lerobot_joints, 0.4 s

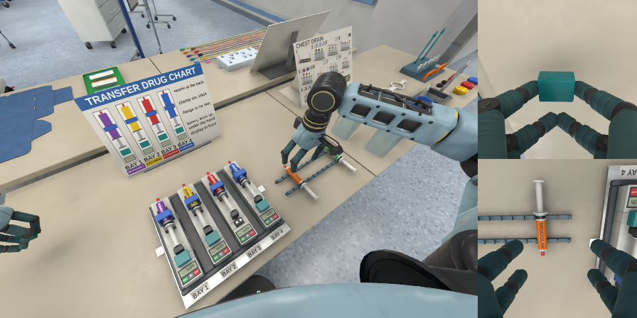R joints 75 69 -77 117 85 -92 -62, 417 -279 167, -1 0 -100, -33 94 0, 70, tips 19 -43 131, 19 43 131, -19 43 131, -19 -43 131. L joints 61 88 -73 96 -90 86 -68, 375 487 111, -15 -3 -99, 24 -97 -1, 30, tips 19 22 131, 19 -24 131, -19 -6 126, -19 6 126. Torso joints 679. Base. Camera 125 -17 612, 59 -14 -79, -24 -97 0
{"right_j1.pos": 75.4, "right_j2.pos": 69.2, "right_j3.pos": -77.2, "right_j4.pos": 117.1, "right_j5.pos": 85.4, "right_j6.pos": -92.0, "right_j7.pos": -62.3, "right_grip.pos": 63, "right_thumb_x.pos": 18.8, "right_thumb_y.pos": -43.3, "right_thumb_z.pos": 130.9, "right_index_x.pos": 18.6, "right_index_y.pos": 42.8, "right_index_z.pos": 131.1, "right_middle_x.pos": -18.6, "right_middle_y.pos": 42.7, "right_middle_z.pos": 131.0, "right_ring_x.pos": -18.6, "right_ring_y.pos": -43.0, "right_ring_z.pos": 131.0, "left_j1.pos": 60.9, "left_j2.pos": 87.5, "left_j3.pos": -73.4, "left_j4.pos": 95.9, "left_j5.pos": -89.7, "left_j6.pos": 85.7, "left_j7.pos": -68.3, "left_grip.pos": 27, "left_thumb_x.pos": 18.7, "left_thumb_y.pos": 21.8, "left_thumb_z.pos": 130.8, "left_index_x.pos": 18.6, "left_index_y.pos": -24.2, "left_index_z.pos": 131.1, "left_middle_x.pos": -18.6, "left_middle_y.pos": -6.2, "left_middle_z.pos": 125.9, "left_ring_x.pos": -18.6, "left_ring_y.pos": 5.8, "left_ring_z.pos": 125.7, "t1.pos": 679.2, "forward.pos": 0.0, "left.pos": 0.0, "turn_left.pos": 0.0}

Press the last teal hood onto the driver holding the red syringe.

{"right_j1.pos": 75.4, "right_j2.pos": 69.3, "right_j3.pos": -77.2, "right_j4.pos": 117.1, "right_j5.pos": 85.4, "right_j6.pos": -92.0, "right_j7.pos": -62.3, "right_grip.pos": 63, "right_thumb_x.pos": 18.8, "right_thumb_y.pos": -43.3, "right_thumb_z.pos": 131.0, "right_index_x.pos": 18.6, "right_index_y.pos": 43.2, "right_index_z.pos": 131.5, "right_middle_x.pos": -18.6, "right_middle_y.pos": 43.1, "right_middle_z.pos": 131.0, "right_ring_x.pos": -18.6, "right_ring_y.pos": -43.1, "right_ring_z.pos": 131.5, "left_j1.pos": 60.0, "left_j2.pos": 85.1, "left_j3.pos": -71.9, "left_j4.pos": 116.6, "left_j5.pos": -91.2, "left_j6.pos": 86.7, "left_j7.pos": -43.9, "left_grip.pos": 13, "left_thumb_x.pos": 18.7, "left_thumb_y.pos": 10.9, "left_thumb_z.pos": 127.9, "left_index_x.pos": 18.6, "left_index_y.pos": -6.4, "left_index_z.pos": 125.2, "left_middle_x.pos": -18.6, "left_middle_y.pos": -7.7, "left_middle_z.pos": 126.3, "left_ring_x.pos": -18.6, "left_ring_y.pos": 7.0, "left_ring_z.pos": 125.9, "t1.pos": 679.2, "forward.pos": 0.1, "left.pos": 0.2, "turn_left.pos": 0.0}
